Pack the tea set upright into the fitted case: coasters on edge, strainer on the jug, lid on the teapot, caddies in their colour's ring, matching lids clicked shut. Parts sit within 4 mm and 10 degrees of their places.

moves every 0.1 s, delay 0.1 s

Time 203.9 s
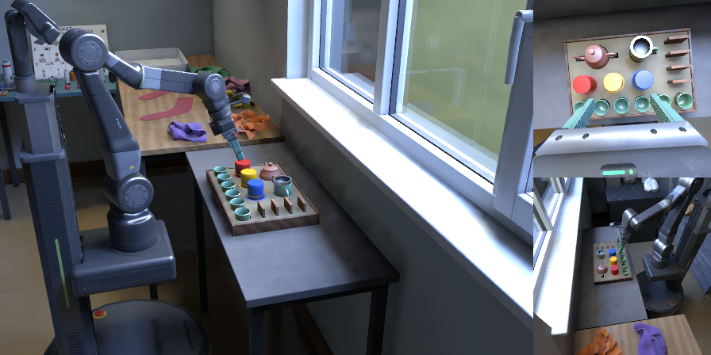C525 R481673665533594509528499404100e384584623

hold
hold
hold
hold
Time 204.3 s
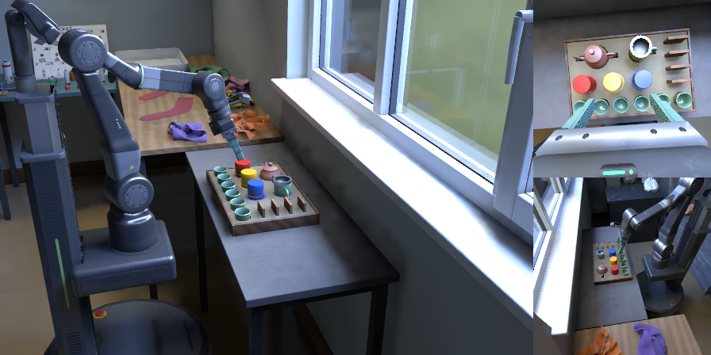C525 R481673665533594509528499404100e384584623

hold
hold
hold
hold
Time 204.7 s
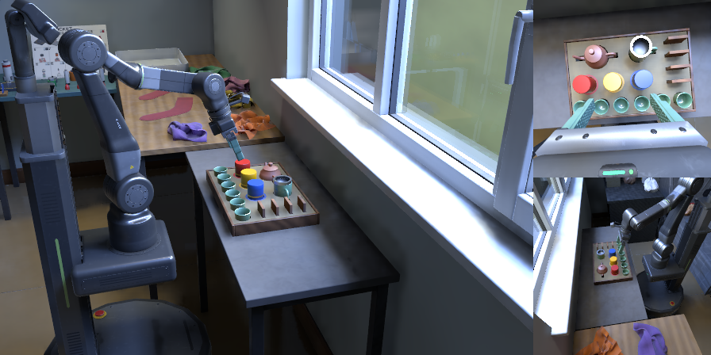C525 R481673665533594509528499404100e384584623

hold
hold
hold
hold
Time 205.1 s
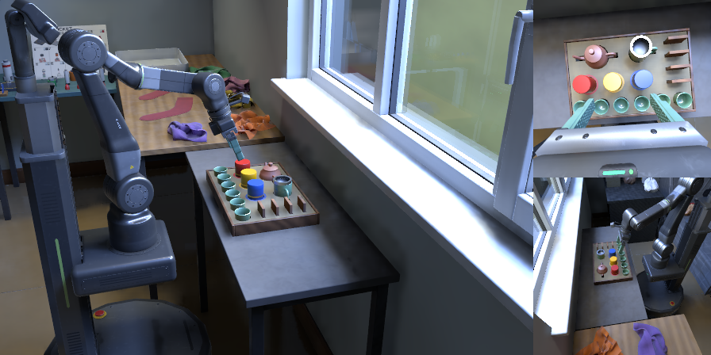C525 R481673665533594509528499404100e384584623

done
